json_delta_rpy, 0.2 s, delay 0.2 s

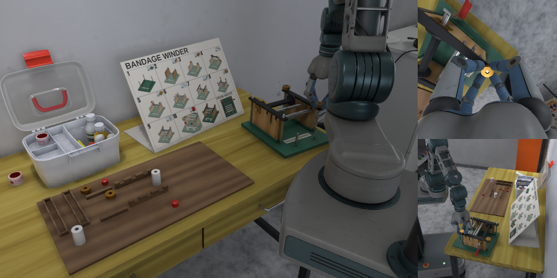R 255 -441 132, 0 0 -100, -84 54 0, 22, tips 0 -21 157, 21 0 157, 0 20 157, -20 0 156. Base. Camera 32 637 624, 44 -73 -52, -86 -52 0

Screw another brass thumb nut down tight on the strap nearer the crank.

{"arm": {"position": {"x": 0.0, "y": 0.1, "z": 0.3}, "rotation": {"roll": 0.0, "pitch": 0.0, "yaw": 12.1}, "thumb": {"thumb_x": 0.0, "thumb_y": -5.1, "thumb_z": 1.2}, "index": {"index_x": 9.1, "index_y": 0.0, "index_z": 3.1}, "middle": {"middle_x": 0.0, "middle_y": 8.1, "middle_z": 3.0}, "ring": {"ring_x": -8.0, "ring_y": 0.0, "ring_z": 3.0}}}
